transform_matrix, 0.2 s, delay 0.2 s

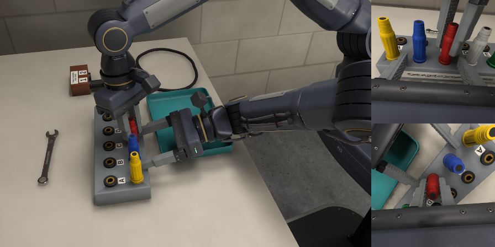R 614 -254 81, -7 10 -99, 84 54 0, 21. L 598 -226 54, 94 -21 -27, -21 -98 0, 90. Camera 731 289 585, -31 -69 -66, -92 39 2
right matrix: -0.539 0.840 -0.065 0.614 0.833 0.543 0.104 -0.254 0.123 0.002 -0.992 0.081; gripper: 0.021
left matrix: 0.259 -0.215 0.942 0.598 -0.057 -0.977 -0.207 -0.226 0.964 0.000 -0.266 0.054; gripper: 0.090

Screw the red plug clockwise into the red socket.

right matrix: -0.540 0.839 -0.065 0.614 0.833 0.544 0.104 -0.254 0.123 0.002 -0.992 0.079; gripper: 0.036
left matrix: 0.283 -0.216 0.934 0.597 -0.064 -0.976 -0.207 -0.226 0.957 -0.001 -0.290 0.045
